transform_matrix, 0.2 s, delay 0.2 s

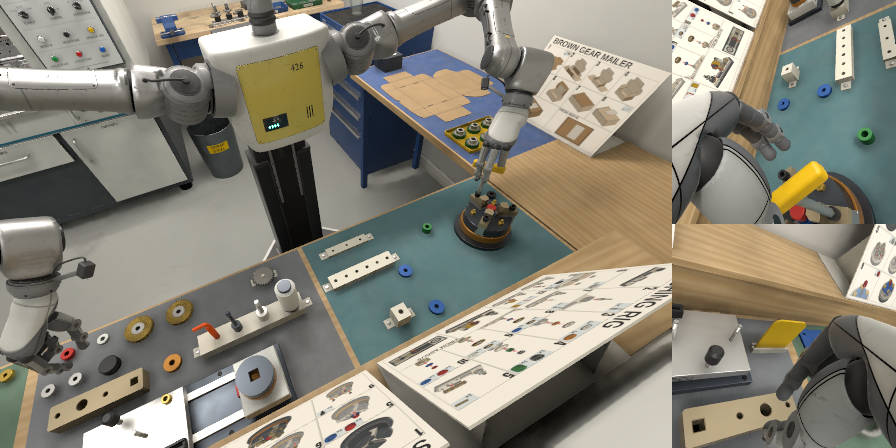R 474 -614 170, 0 1 -100, 71 -70 0, 10, tips 16 33 135, 17 71 136, 7 47 81, -11 43 71. L 506 387 208, 3 6 -100, -49 87 3, 80, tips 11 -3 134, 26 -99 136, 6 -99 135, -11 -44 71. Camera 897 -240 732, -60 27 -75, 47 88 -6
right matrix: 0.705 0.709 0.004 0.474 0.709 -0.705 0.008 -0.614 0.009 -0.002 -1.000 0.170; gripper: 0.010; thumb: 0.016 0.033 0.135; index: 0.017 0.071 0.136; middle: 0.007 0.047 0.081; ring: -0.011 0.043 0.071
left matrix: -0.870 -0.492 0.035 0.506 -0.489 0.870 0.056 0.387 -0.058 0.032 -0.998 0.208; gripper: 0.080; thumb: 0.011 -0.003 0.134; index: 0.026 -0.099 0.136; middle: 0.006 -0.099 0.135; ring: -0.011 -0.044 0.071

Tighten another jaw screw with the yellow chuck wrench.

right matrix: 0.705 0.710 0.004 0.474 0.710 -0.705 0.008 -0.614 0.009 -0.002 -1.000 0.170; gripper: 0.011; index: 0.017 0.072 0.136
left matrix: -0.871 -0.491 0.011 0.525 -0.491 0.871 0.022 0.396 -0.020 0.014 -1.000 0.210; ring: -0.011 -0.043 0.071
